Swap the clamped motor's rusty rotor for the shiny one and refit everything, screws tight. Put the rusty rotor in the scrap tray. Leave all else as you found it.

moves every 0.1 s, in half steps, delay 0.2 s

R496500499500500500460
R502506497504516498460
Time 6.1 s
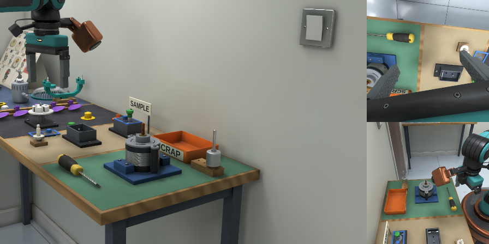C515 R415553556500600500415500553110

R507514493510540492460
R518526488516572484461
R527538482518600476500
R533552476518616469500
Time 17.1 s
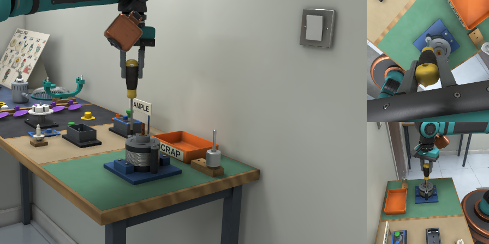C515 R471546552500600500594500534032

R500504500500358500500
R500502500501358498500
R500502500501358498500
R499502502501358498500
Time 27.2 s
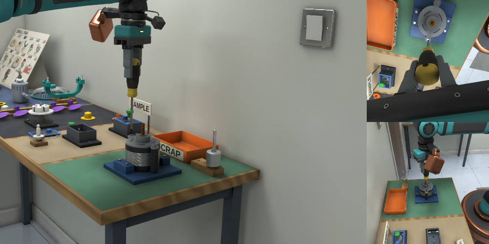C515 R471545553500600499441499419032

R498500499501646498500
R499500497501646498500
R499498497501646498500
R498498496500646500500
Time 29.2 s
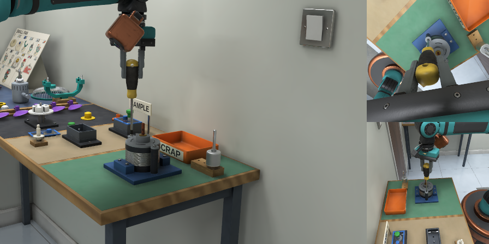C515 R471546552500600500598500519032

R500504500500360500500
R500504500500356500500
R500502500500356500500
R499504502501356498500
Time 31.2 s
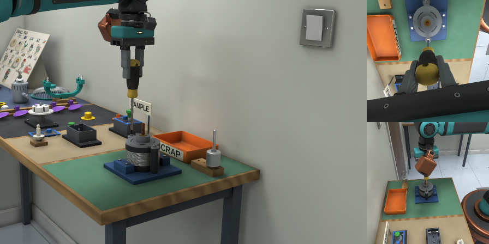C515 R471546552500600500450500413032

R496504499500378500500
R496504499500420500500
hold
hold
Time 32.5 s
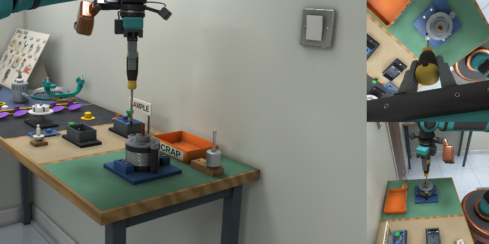C515 R471538552500600500505500400032

R497498498500640500500
R497498498501644498500
R497500498501644498500
R497500498501644498500
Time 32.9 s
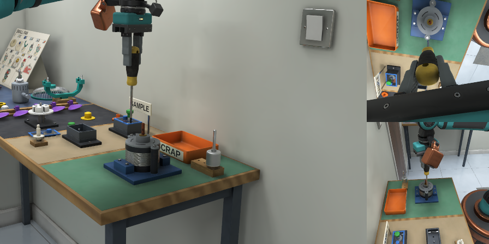C515 R471538552499600499434499425032

R497500498501644498500
R496500499501644498500
R496500499500644500500
R496500499500644500500
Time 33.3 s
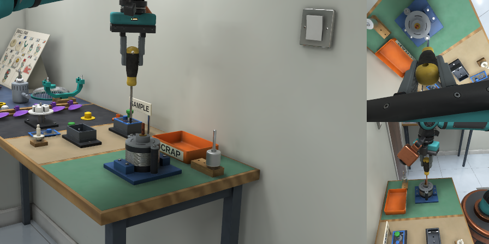C515 R471538552500600500400500497032

R498500499500644500500
R498500499498644499500
R497500498498644499500
R496500499498644499500
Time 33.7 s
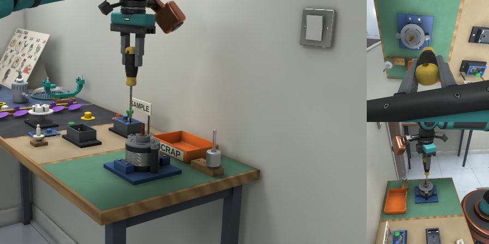C515 R471538552499600500430499571032

R496500499498644499500
R496500499500644500500
R497502498500644500500
R497502498500646500500
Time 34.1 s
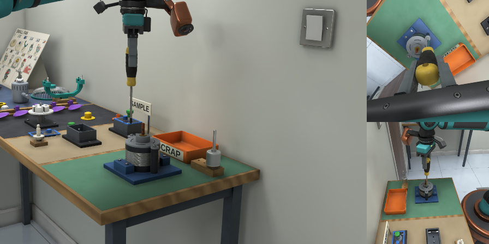C515 R471538552500600500505500600032

R497500498500646500500
R497500501500644500500
R497500501500640500500
R497500501499620502500
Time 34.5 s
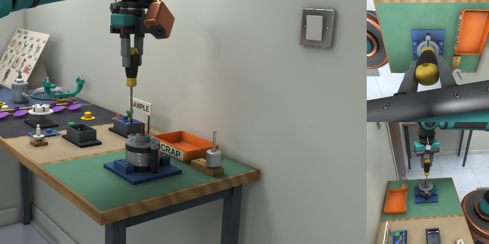C515 R471538552500600501577499564032

R497500501499594502500
R497500498499556502500
R497500498500528500500
hold
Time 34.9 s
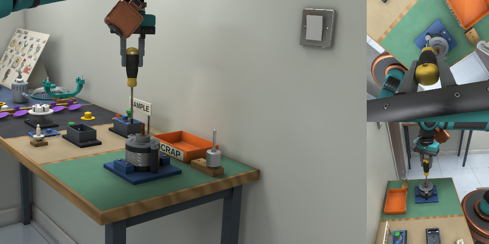C515 R471538552500600500600500510032

hold
hold
R497514501
R497528501
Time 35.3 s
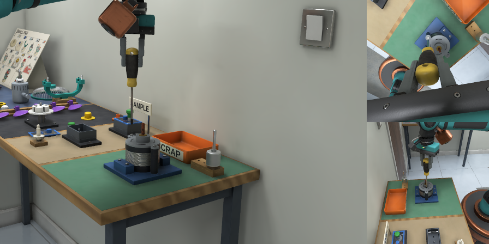C515 R471538552500600500600500506032

R497540501
R496540499500494500500
R497530498500456500500
R497518498500412500500
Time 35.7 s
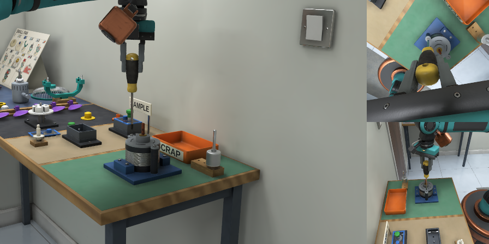C515 R471544552500600500600500506032

R498508499500376500500
R498504499500364500500
R498504499500360500500
R498504499500360500500
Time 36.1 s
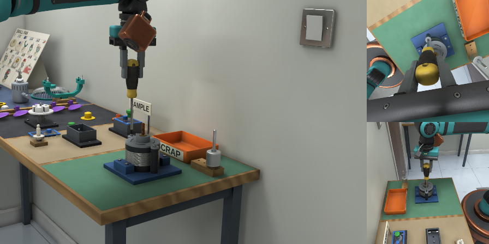C515 R471546552500600500580500560032

R498504499500358500500
R498504499500358500500
R498504499500358500500
R499504502500358500500
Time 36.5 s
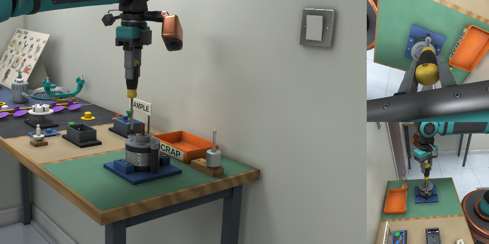C515 R472546552500600500512500599032

R499504502500358500500
R499504502500358500500
R497504501500360500500
R497504501503360499500
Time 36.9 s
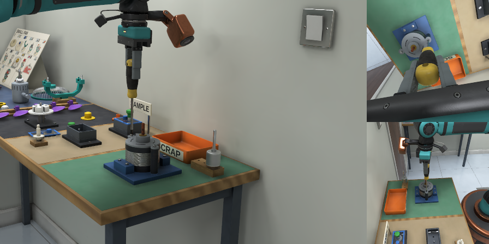C515 R472546552500600499437500577032

R497504501502360501500
R497504501500358500500
R496504502500358500500
R496504502500358500500
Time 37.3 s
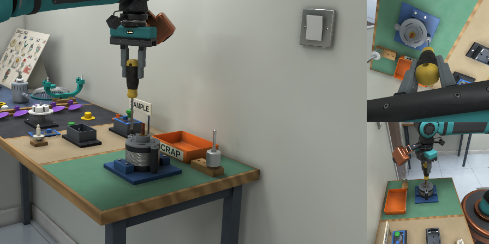C515 R472546552500600500400500508032

R496504502500358500500
R497504501500358500500
R496504499500358500500
R496504499500360500500
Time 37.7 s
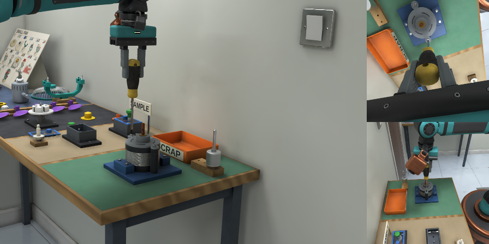C515 R472546552500600500425500433032

R496504499500360500500
R496504499500362500500
R496504499500394500500
R496504499500438500500
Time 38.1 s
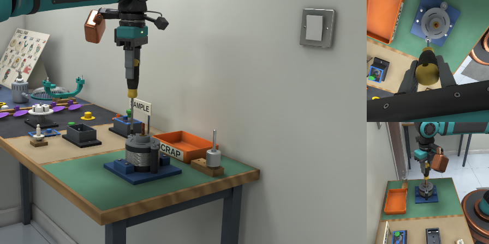C515 R471546552500600500496500400032

hold
hold
hold
hold
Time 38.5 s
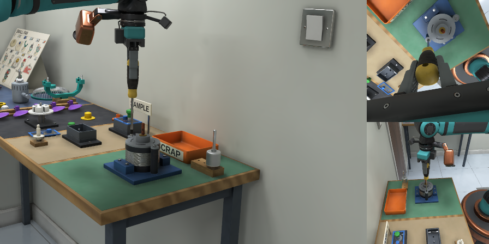C515 R471546552500600500523500403032

R497500501500506500500
R497496501500518500500
R497494501500558500500
R497494501500600500500
R497496501500630500500
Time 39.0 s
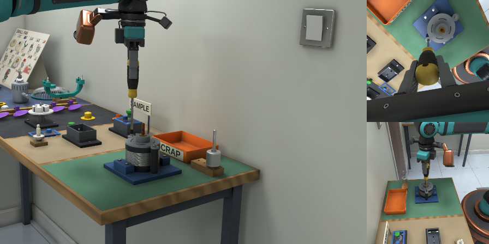C515 R471546552500600500514500401032

R498500499500642500500
R498500499501644498500
R498498499501646498500
R498498499501646498500
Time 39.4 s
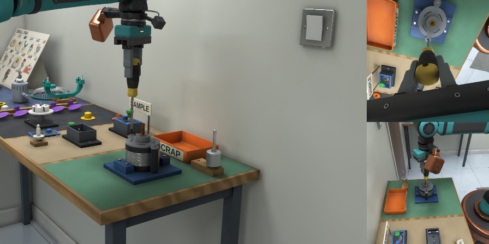C515 R472545552500600499441499419032

R498498499501646498500
R499500497501646498500
R498500496501646498500
R498500496500646500500
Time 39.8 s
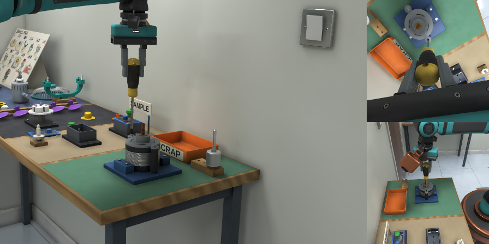C515 R472545552500600500401500490032

R497500498500646500500
R497498498500646500500
R495498497500648500500
R495498497498648499500
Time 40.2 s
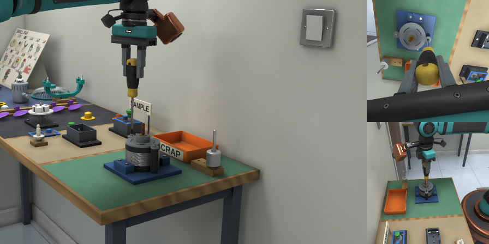C515 R472545552499600500426499567032

R494500498498646499500
R496500499498646499500
R496500499500644500500
R496498499500642500500
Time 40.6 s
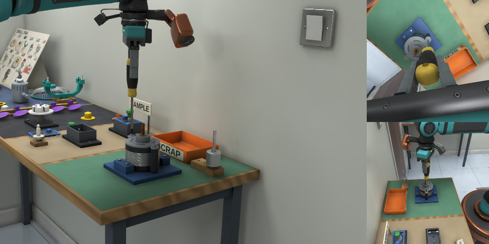C515 R472545552500600500500500600032

R496498499500640500500
R494500501500640500500
R494502501500640500500
R494506501500638500500
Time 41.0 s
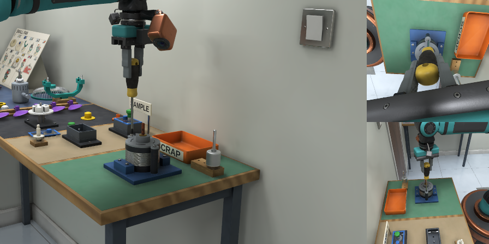C515 R471545552500600500572500569032

R496508499499584502500
R497506501500498500500
R498504499500418500500
R498504499500374500500
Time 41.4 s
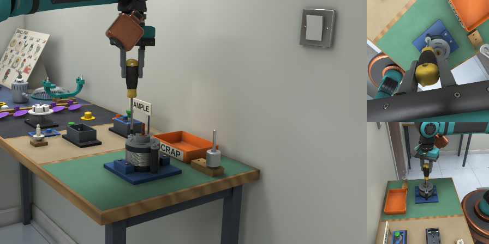C515 R471546552500600500598500522032

R498504499500360500500
R498504499500356500500
R498504499500356500500
R498504499500356500500
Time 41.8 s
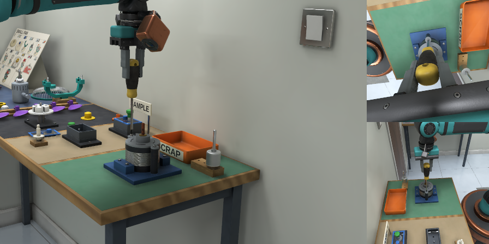C515 R471546552500600500558500581032

R498504499501356498500
R498504499501356498500
R497504501501356498500
R499504502500356500500
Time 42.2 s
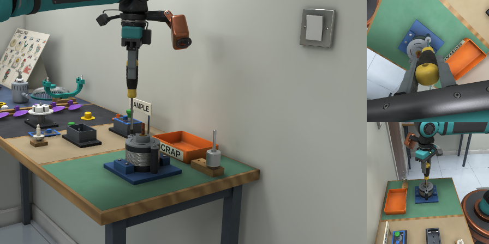C515 R472546552500600500481500598032

R499504502500356500500
R499504502500356500500
R497504501500356500500
R497504501501356498500
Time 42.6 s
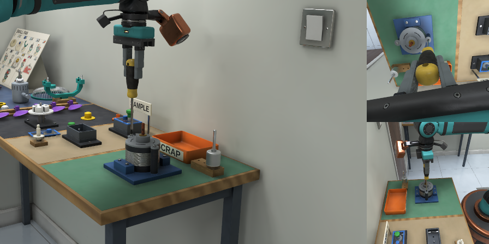C515 R472546552500600500416500554032

R496504502500356500500
R496504502500356500500
R496504502500356500500
R497504501502356501500
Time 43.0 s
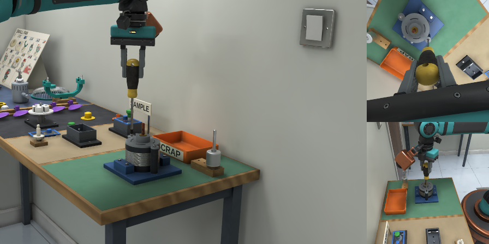C515 R472546552500600500403500477032

R496504499502356501500
R496504499500356500500
R494504501500356500500
R494504501500356500500
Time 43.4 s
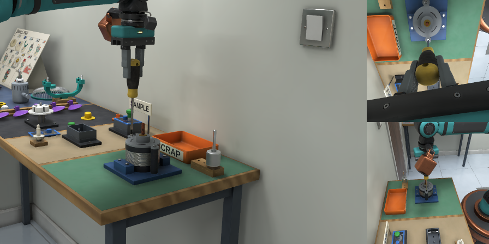C515 R471546552500600500450500414032

R496504499500378500500
R496504499500420500500
hold
R497504501500486500500
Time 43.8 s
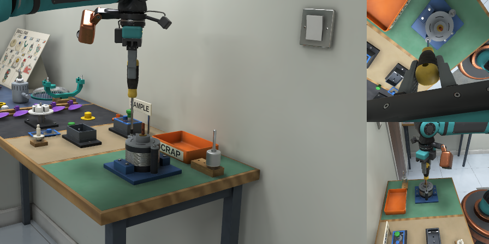C515 R471546552500600500517500402032

hold
hold
hold
R497498501500504500500
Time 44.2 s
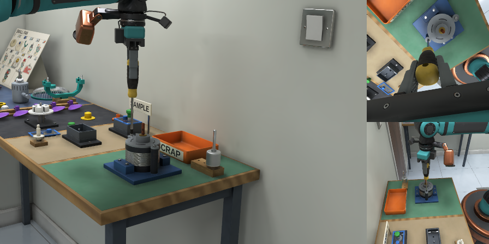C515 R471546552500600500523500403032

R497494501500518500500
R497492501500556500500
R497492501500598500500
R498496499500628500500
R498498499501642498500
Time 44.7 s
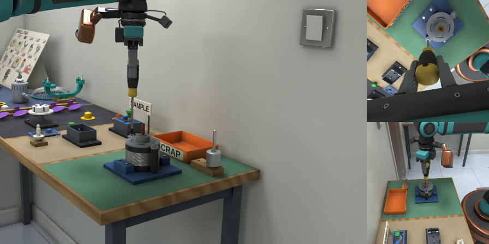C515 R471545552500600500498500400032

R498500499501644498500
R498498499501646498500
R498498499503646499500
R498500499501646498500
